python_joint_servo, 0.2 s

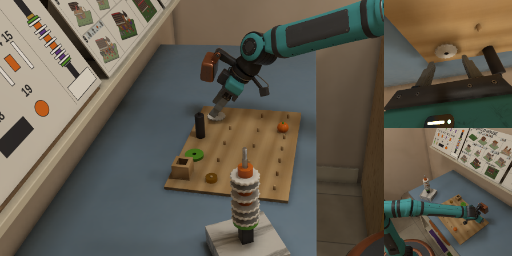R joints 26 -3 117 27 37 -47, 673 -229 867, 57 3 -82, -5 100 0, 65. Camera 423 1002 1564, 22 -83 -52, -97 -22 -7
arm.servo_j([0.452, -0.047, 2.042, 0.474, 0.647, -0.814])
arm.gripper.move(0.065)

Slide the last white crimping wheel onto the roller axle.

arm.servo_j([0.452, -0.037, 2.063, 0.493, 0.620, -0.838])
